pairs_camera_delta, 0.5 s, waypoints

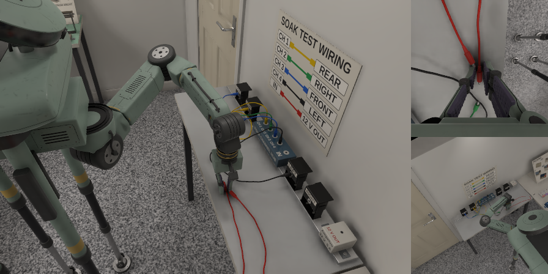R 65 158 934, 1 75 66, -98 13 -14, 17. Base. Camera 756, -1 -75 -66

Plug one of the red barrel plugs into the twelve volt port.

rotation rx=+0.0 ry=+0.1 rz=+0.0 grip=-17
